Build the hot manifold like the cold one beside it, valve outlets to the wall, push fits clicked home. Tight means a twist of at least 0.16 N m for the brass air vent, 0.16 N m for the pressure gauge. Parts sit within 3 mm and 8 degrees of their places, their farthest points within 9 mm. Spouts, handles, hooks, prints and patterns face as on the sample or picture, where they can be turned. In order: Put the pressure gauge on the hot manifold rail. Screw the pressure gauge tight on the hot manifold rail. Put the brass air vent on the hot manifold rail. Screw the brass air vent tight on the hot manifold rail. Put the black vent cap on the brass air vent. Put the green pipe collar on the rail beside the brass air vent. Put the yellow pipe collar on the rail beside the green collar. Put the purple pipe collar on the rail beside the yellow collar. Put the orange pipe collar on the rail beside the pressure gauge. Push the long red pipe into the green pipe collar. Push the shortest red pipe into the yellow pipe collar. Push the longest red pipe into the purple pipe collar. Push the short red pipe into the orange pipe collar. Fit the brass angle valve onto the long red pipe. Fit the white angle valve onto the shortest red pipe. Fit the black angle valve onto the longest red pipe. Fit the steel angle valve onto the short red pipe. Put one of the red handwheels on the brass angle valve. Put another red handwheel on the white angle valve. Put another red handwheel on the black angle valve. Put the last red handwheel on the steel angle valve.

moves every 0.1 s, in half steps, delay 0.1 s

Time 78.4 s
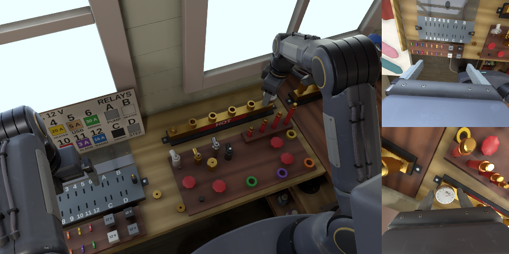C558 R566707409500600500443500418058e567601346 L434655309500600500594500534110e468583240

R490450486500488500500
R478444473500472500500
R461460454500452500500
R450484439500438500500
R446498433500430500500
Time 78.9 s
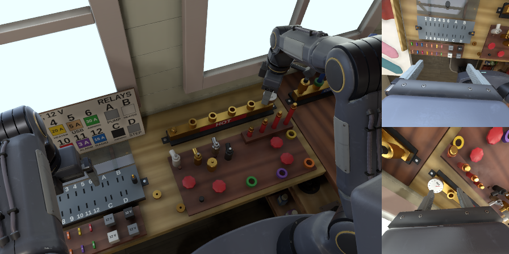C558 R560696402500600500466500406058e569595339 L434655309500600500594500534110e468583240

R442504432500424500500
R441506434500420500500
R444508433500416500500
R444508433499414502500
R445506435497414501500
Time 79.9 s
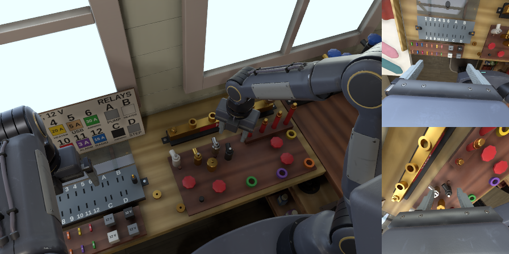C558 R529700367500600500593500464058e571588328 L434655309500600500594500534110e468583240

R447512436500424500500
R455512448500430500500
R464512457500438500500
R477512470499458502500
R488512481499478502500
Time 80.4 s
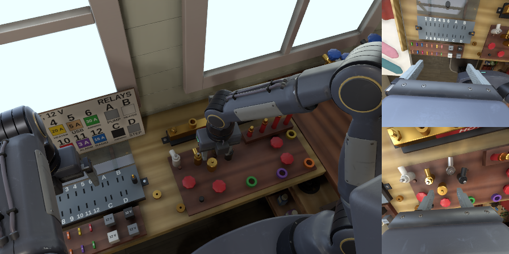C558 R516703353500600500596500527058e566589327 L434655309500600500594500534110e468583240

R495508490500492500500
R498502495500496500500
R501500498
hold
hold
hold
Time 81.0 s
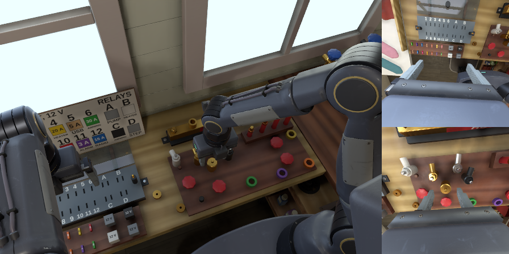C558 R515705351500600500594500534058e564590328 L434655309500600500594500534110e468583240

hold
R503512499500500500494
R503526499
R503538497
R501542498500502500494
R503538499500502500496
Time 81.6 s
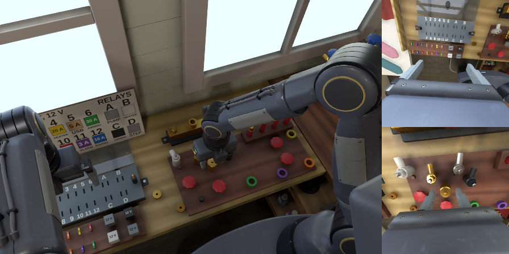C558 R515711351500600500594500534049e561592330 L434655309500600500594500534110e468583240

R503526499
R503512499
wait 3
R503498499500500500472
hold
hold
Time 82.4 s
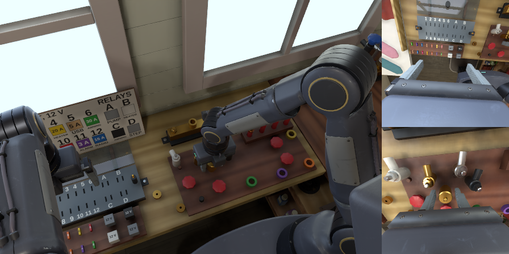C558 R515716351500600500594500533048e557594332 L434655309500600500594500534110e468583240

hold
hold
hold
R501488498
R501470498e524488498
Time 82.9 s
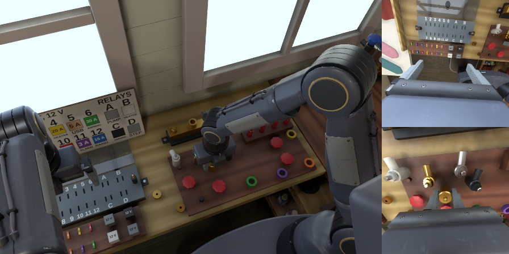C558 R515716351501600500594500533031e557594332 L434655309500600500594500534110e468583240

R500446500499492502500e539480491
R502430501499480502500e548474486
R497428503500462500500
R490440511500442500500
R479462522500428500500
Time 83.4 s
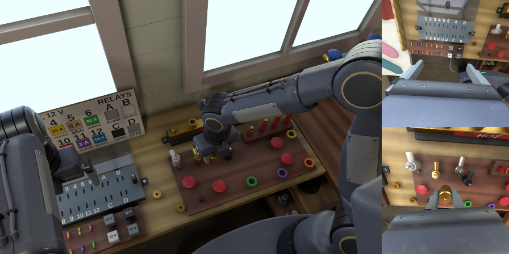C558 R514701352500600500585500553031e567589330 L434655309500600500594500534110e468583240

R471482532500420500500
R465494538500414500500
R462498539500410500500
R463498538502408501500
R463500538502404501500
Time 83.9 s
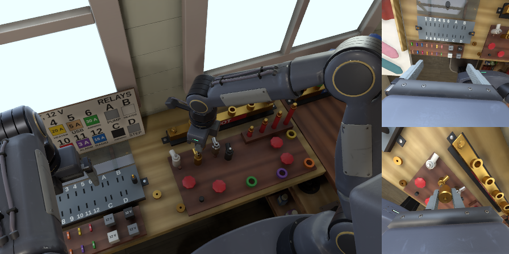C558 R505697361501600499524501597031e567594338 L434655309500600500594500534110e468583240

R463500538499406502500
R463498538499404502500
R463498538502406501500
R463498538502406501500
R465498536500410500500
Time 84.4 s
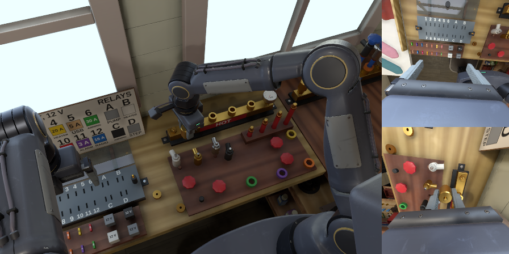C558 R495698371501600500441500581031e563605349 L434655309500600500594500534110e468583240

R469498533500414500500
R473500528499418502500
R477504523499422502500
R483508517502438501500
R490512509502462501500
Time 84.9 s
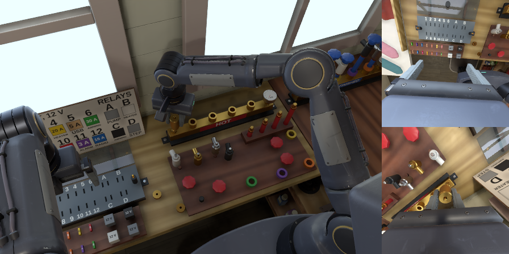C558 R487698379500600500402501518031e558616356 L434655309500600500594500534110e468583240

R497510503500480500500
R500506500
R500500500
hold
hold
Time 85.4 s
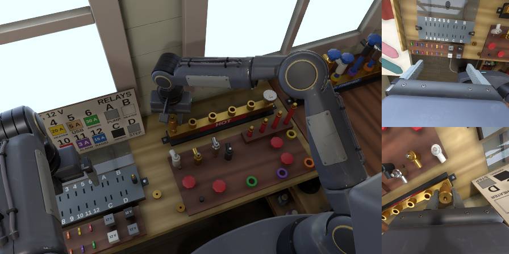C558 R485701381501600500400501505031e556619357 L434655309500600500594500534110e468583240

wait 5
R505498498
hold
hold
hold
R502504501501498503500
R504512499
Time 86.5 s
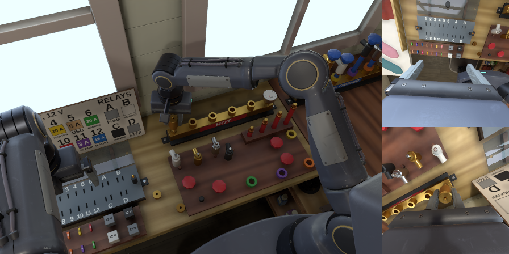C558 R486701380501600500400501505031e557619357 L434655309500600500594500534110e468583240

R504516499
R503516499
R503510499
hold
hold
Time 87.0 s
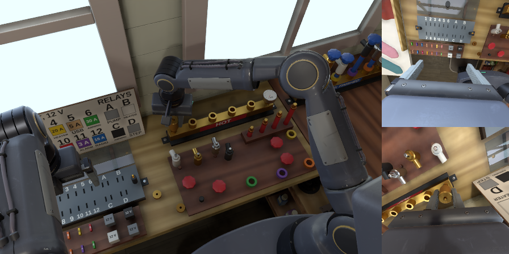C558 R486703380499600501400499504031e557619357 L434655309500600500594500534110e468583240

hold
R503504499
R503496499
R503490499
R503486499
hold
R503494499
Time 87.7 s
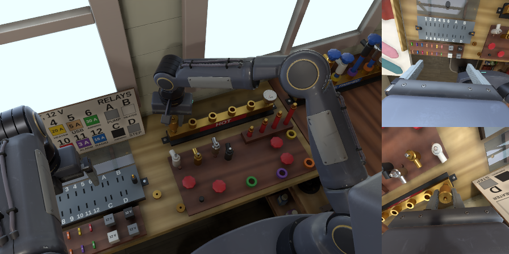C558 R486702381500600500400500504031e557619357 L434655309500600500594500534110e468583240

R503496499
hold
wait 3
R500504500
R498510499
R498512499
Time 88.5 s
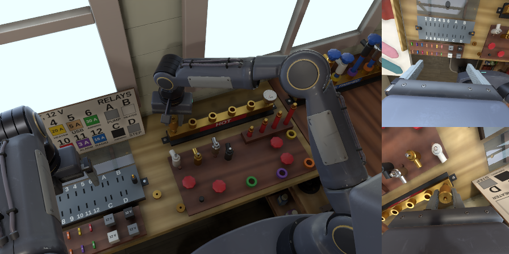C558 R486702381500600500400500504031e557619357 L434655309500600500594500534110e468583240

R501512498
R503508499
hold
R503502499500500500500
hold
R503502499500508500500
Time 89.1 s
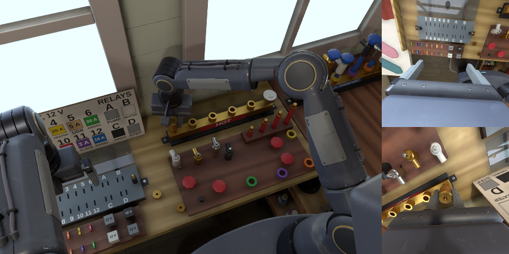C558 R486704381500600500400500504031e556620358 L434655309500600500594500534110e468583240

R503502499500544500500
R503500499500582500500
R503500499500600500500
R503500499500604500500
R503500499500604500500e488492487
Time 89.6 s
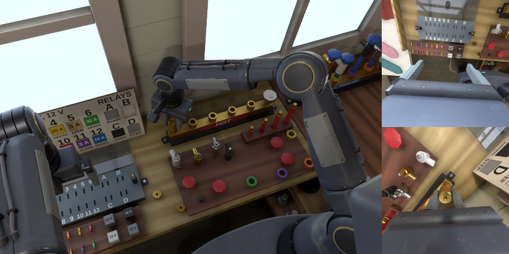C558 R486704381500600500414500552031e555617355 L434655309500600500594500534110e468583240

R503500499500606500500
R503500499500602500500
R503500499500604500500
R503500499500602500500
R501500498500604500500
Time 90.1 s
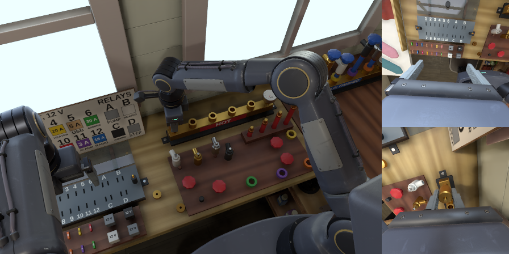C558 R486704381500600500492500600031e551614351 L434655309500600500594500534110e468583240

R501500498500602500500
R501500498500604500500
R501500498500604500500
R501500498500604500500
R501500498500604500500
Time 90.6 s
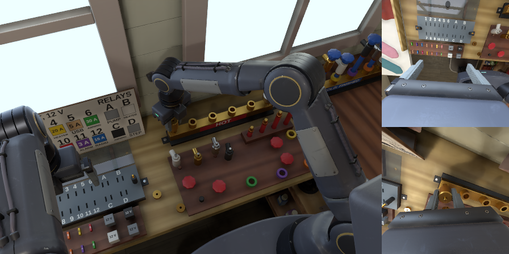C558 R486704380500600500577500564031e547611345 L434655309500600500594500534110e468583240

R501500498500604500500
R501500498500604500500
R501498498500604500500
R501498498500602500500
R503498499500602500500
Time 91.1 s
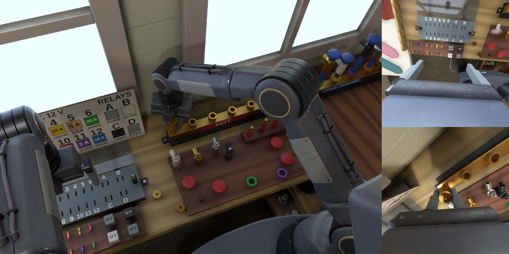C558 R486704380500600500596500473031e542609339 L434655309500600500594500534110e468583240

R503498499500604500500
R502498501500606500500
R502498501500604500500
R503498499500604500500
R503498499500604500500e483504483
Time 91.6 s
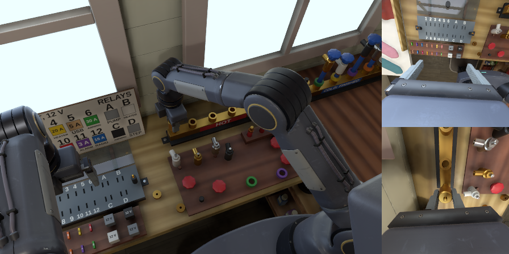C558 R485704380500600500534500406031e536609333 L434655309500600500594500534110e468583240

R503498499500598500500
R503498499500558500500
R503498499500524500500
hold
hold
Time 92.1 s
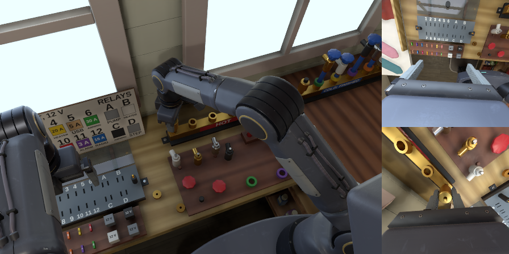C558 R485704381500600500470500405031e533610329 L434655309500600500594500534110e468583240

R503498499500500500512
hold
hold
hold
R503498499500492500500
R503498499500456500500
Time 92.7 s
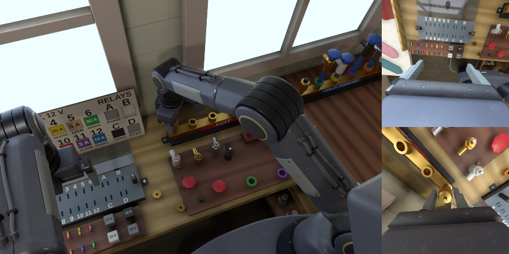C558 R485704381500600500469500405043e533610329 L434655309500600500594500534110e468583240

R503498499500416500500
R503498499500396500500
R503500499500394500500
R501500498499392502500
R503498499499394502500
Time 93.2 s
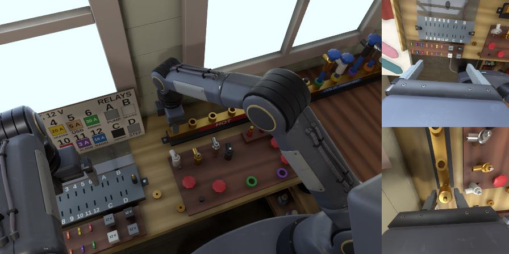C558 R486704380500600500539500408043e537609333 L434655309500600500594500534110e468583240

R503498499500396500500
R503498497500392500500
R503498499500394500500
R504498499500394500500
R503498499500394500500
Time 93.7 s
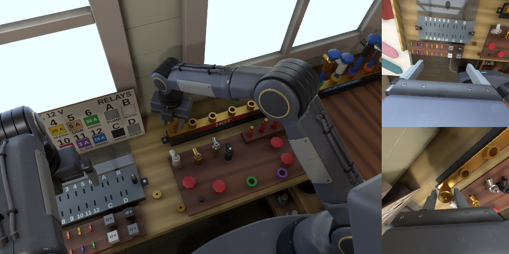C558 R486704380500600500598500482043e543610340 L434655309500600500594500534110e468583240

R503498499500394500500
R503500499500392500500
R503500499500394500500
R503498499500394500500
R504498499500394500500
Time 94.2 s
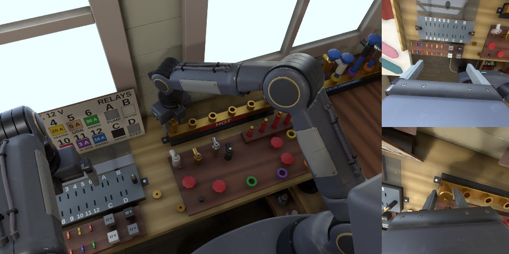C558 R486704380500600500569500573043e547612346 L434655309500600500594500534110e468583240

R504498499500392500500
R503500499500394500500
R500500500500394500500
R502500501500392500500
R503498499500394500500
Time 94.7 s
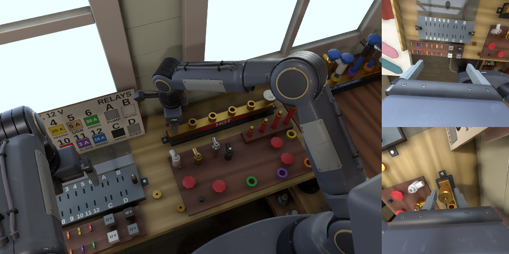C558 R486704381501600500477500597043e552615351 L434655309500600500594500534110e468583240

R503498499500394500500
R503498499500394500500
R500498500500394500500
R501500498500394500500
R501498498500400500500e513522522
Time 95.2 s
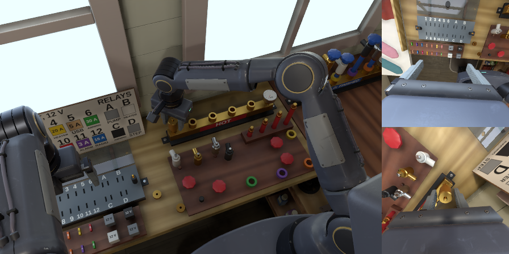C558 R486704381500600500406500535043e555618356 L434655309500600500594500534110e468583240

R503498499500438500500
hold
R503498499499496502500
hold
hold
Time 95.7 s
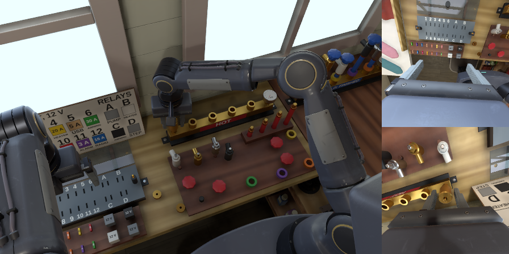C558 R486704381500600500401500487043e557621359 L434655309500600500594500534110e468583240

R501500498500502500476
hold
hold
hold
hold
hold
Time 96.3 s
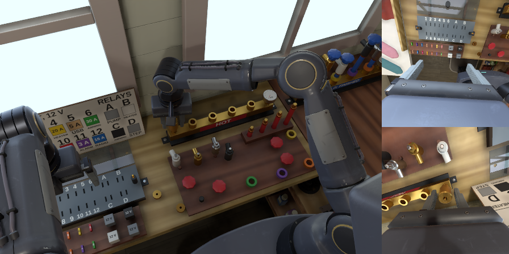C558 R486704381500600500401500488043e557621359 L434655309500600500594500534110e468583240

hold
R503498499
R503498499500506500500
R503498499500542500500
R503498499500584500500
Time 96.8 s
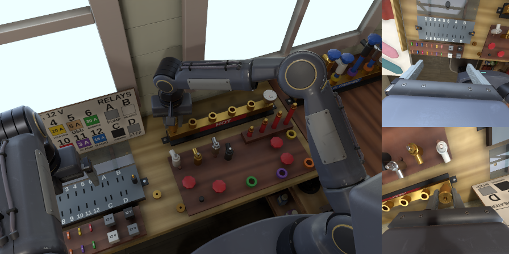C558 R486704381500600500400500493031e557621359 L434655309500600500594500534110e468583240

R503498499500602500500
R503498499500608500500
R503498499500608500500
R503498499500608500500
R503498499500608500500
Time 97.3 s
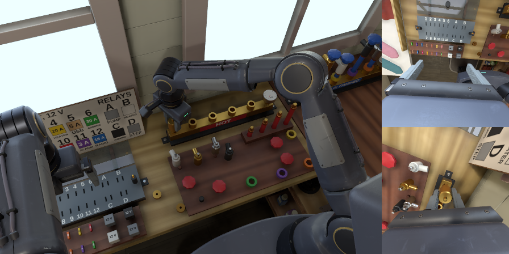C558 R486704381500600500436500577031e554617355 L434655309500600500594500534110e468583240

R503498499500606500500
R503498499500606500500
R503498499500608500500
R503498499500606500500
R501498498500606500500
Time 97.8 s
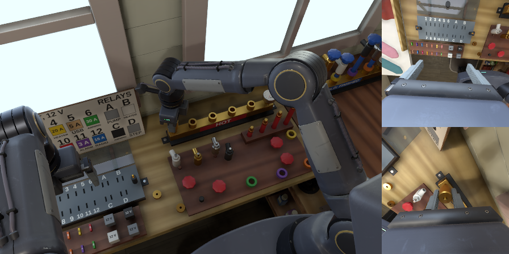C558 R486704380500600500529500596031e550613349 L434655309500600500594500534110e468583240

R501498498500608500500
R501498498500608500500
R501498498500608500500
R501498498500606500500
R501498498500606500500
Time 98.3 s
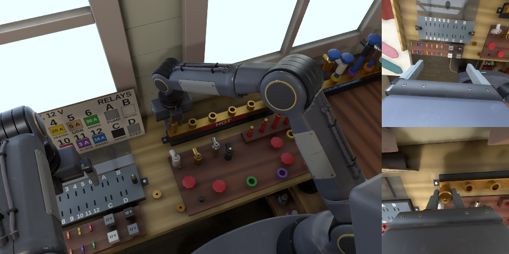C558 R486704380500600500596500527031e545610343 L434655309500600500594500534110e468583240

R501498498500606500500
R501498498500606500500
R503498499500608500500
R503498499500608500500e483500483
R503498499500606500500
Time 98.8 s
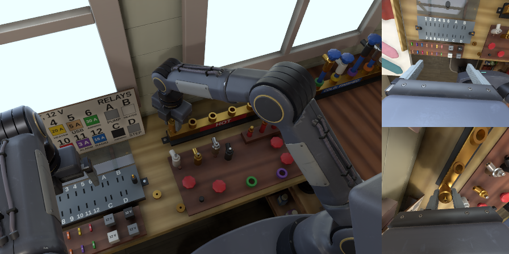C558 R486705380500600500576500435031e540609337 L434655309500600500594500534110e468583240

R503498499500608500500
R503498499500608500500
R503498499500606500500
R502498501500602500500
R503498499500564500500
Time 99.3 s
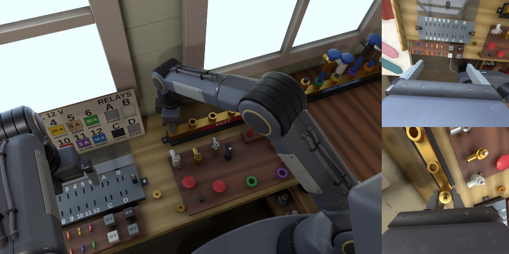C558 R485705381500600500488500401031e534609331 L434655309500600500594500534110e468583240

R503498499500524500500
hold
hold
R503498499500498500512
hold
hold
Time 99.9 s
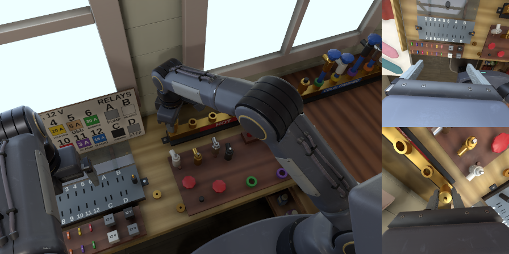C558 R485705381500600500470500405031e533610329 L434655309500600500594500534110e468583240

hold
hold
hold
hold
hold
R503498499500494500500
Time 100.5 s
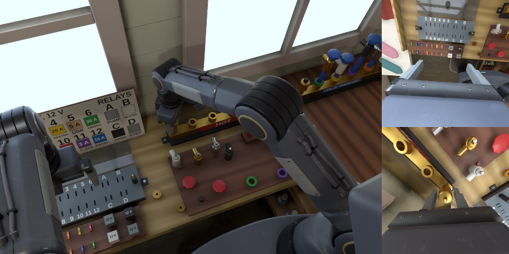C558 R486705381500600500470500405043e533610329 L434655309500600500594500534110e468583240

R501498498500456500500
R501498498500416500500
R503498499499396502500
R504498499499394502500
R503500499500394500500
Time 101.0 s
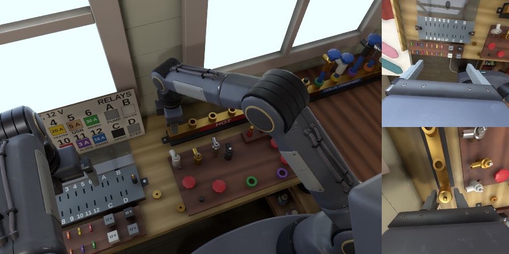C558 R485704380500600500530500404043e536609332 L434655309500600500594500534110e468583240

R503498499500392500500
R503498499500392500500
R503498499500396500500
R503500497500394500500
R503498499499392502500
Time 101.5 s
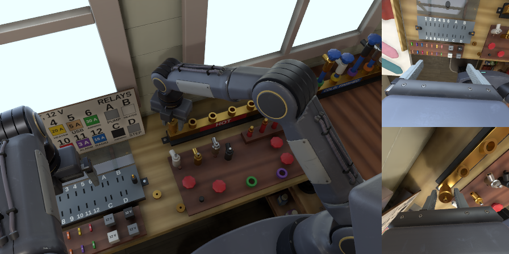C558 R485705380500600500596500472043e541609339 L434655309500600500594500534110e468583240

R504498499500394500500
R504498499500394500500
R503498499500392500500
R503498499500394500500
R503498499500392500500
